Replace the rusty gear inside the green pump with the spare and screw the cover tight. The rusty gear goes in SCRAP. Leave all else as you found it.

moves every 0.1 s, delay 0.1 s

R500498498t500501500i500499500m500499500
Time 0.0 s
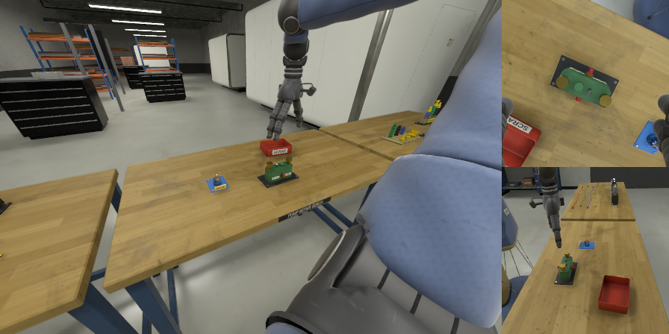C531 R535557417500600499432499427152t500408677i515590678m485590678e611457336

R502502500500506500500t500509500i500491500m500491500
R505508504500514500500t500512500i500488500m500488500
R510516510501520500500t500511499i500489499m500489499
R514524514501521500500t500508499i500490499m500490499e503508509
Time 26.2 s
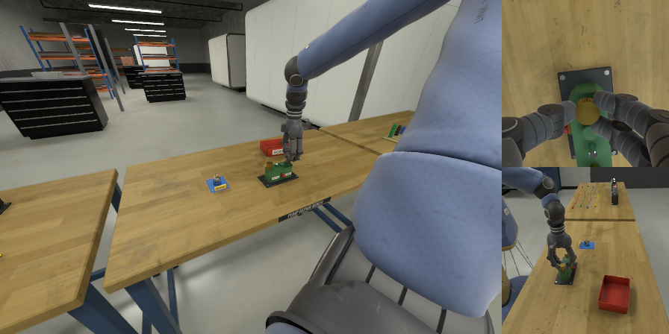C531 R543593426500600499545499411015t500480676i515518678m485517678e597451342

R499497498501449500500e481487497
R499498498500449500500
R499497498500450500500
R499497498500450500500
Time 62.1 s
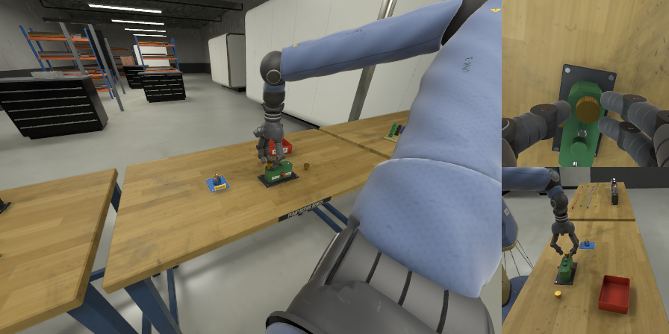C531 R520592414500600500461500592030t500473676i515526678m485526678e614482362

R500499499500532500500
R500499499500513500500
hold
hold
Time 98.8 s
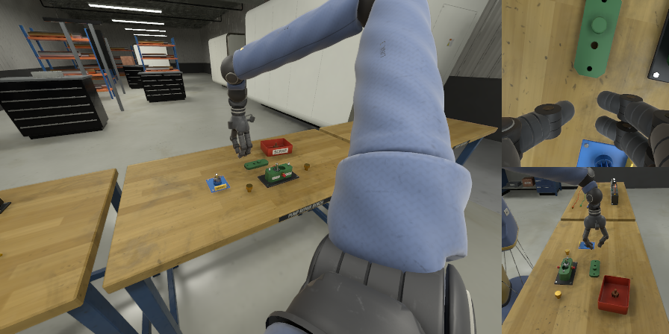C531 R482593433500600501556501417023t500476677i515522678m485523678e571468376

R457499453499503501500e480499505
R460499456499503501500e482502507
R466501462499503501500e487513515
R477503474e493516516
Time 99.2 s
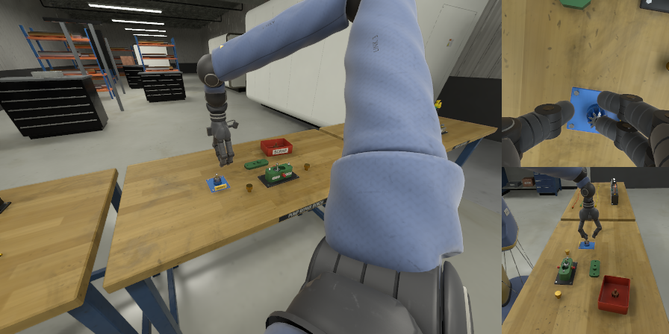C531 R465593414500600501552501415023t500476677i515522678m485523678e563468378

R487505485499502501500e495512511
R494503493
hold
hold
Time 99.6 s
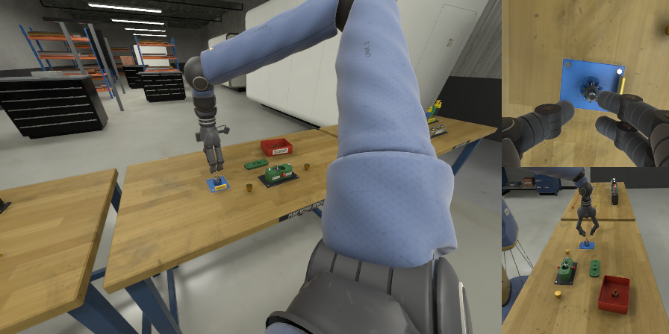C531 R460595408500600500550500413023t500476677i515522678m485523678e561471381

hold
R501505497
R502512495500499500500
R502514496
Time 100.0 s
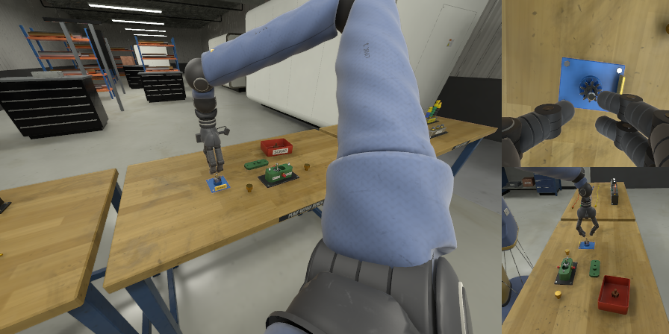C531 R461598408499600500551500414023t500476677i515522678m485523678e562472382

R502512497500499499500
R501510497
R500507498
R500503499
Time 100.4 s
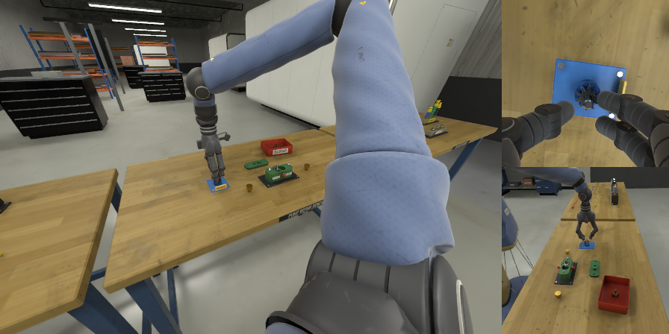C531 R461603407500600500551500414023t500476677i515522678m485523678e560473383

hold
hold
Rt500509501i500494501
Rt500510500i500487496
Rt500511499i500487495
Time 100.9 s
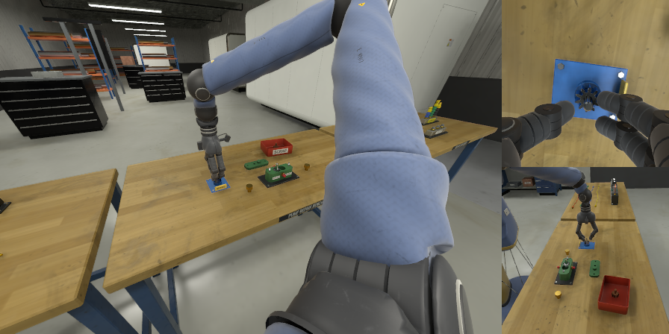C531 R461603407500600500551500414018t500481677i515519678m485523678e560474383

Rt500507498i500487495
Rt500506498i500488494
Rt500509497i500488494
Rt500513496
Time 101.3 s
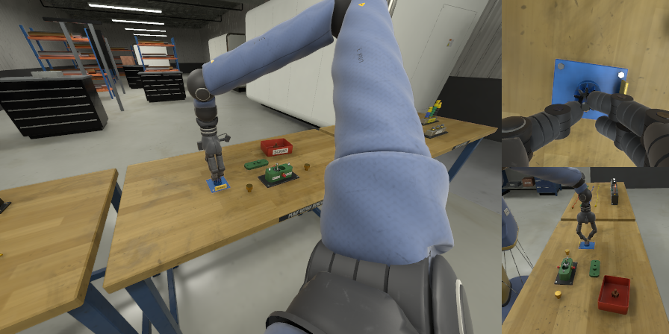C531 R461603407500600500551500414008t500486677i515511675m485523678e560474383

Rt500515495
Rt500516494
Rt500515493
hold
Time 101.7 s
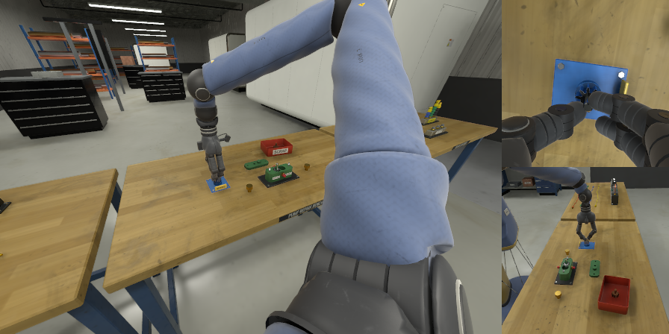C531 R461603407500600500551500414005t500491676i515514675m485523678e560474383

hold
R500492498
R500483498
R501472499500499500500
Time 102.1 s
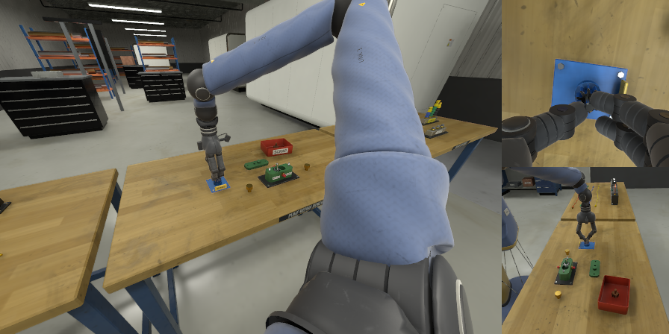C531 R461601407500600500551500414005t500491676i515514675m485523678e561472382

R505464499500498500500
R516459501500497500500
R528460503500497500500e531494485
R542471506500497500500
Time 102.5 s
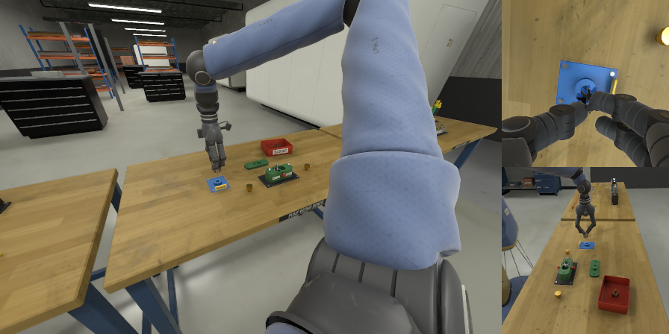C531 R466586408499600500554500416005t500491676i515514675m485523678e570467375

R550485508500497499500
R553494509500497499500
R553498509500497499500
R555499508500497498500
